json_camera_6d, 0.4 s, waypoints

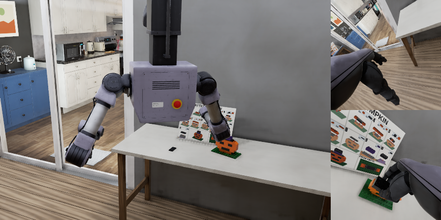R 369 140 2125, -2 95 30, 69 -21 69, 25, tips 15 26 124, 22 67 125, 5 67 125, -12 43 56, -28 40 51. L -441 249 1786, -2 95 30, 22 30 -93, 96, tips 15 12 123, 26 -105 124, 5 -106 125, -16 -106 122, -40 -102 103. Base. Camera 929, 2 -95 -30
{"right": {"position": [0.369, 0.140, 2.125], "rotation": [-0.723, -0.224, 0.653, 0.690, -0.205, 0.694], "gripper": 0.025, "thumb": [0.015, 0.026, 0.124], "index": [0.022, 0.067, 0.125], "middle": [0.005, 0.067, 0.125], "ring": [-0.012, 0.043, 0.056], "little": [-0.028, 0.040, 0.051]}, "left": {"position": [-0.441, 0.249, 1.786], "rotation": [0.975, -0.043, 0.216, 0.219, 0.297, -0.929], "gripper": 0.096, "thumb": [0.015, 0.012, 0.123], "index": [0.026, -0.105, 0.124], "middle": [0.005, -0.106, 0.125], "ring": [-0.016, -0.106, 0.122], "little": [-0.040, -0.102, 0.103]}, "base": [0.000, 0.000, 0.000]}

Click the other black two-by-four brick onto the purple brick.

{"right": {"position": [0.431, 0.147, 2.117], "rotation": [-0.765, -0.220, 0.605, 0.643, -0.214, 0.735], "gripper": 0.011, "thumb": [0.019, 0.060, 0.110], "index": [0.020, 0.047, 0.118], "middle": [0.005, 0.050, 0.118], "ring": [-0.012, 0.043, 0.056], "little": [-0.027, 0.040, 0.051]}, "left": {"position": [-0.440, 0.249, 1.786], "rotation": [0.975, -0.043, 0.216, 0.219, 0.297, -0.929], "gripper": 0.096, "thumb": [0.015, 0.012, 0.123], "index": [0.026, -0.105, 0.124], "middle": [0.005, -0.106, 0.125], "ring": [-0.016, -0.106, 0.122], "little": [-0.040, -0.102, 0.103]}, "base": [0.000, 0.000, 0.000]}
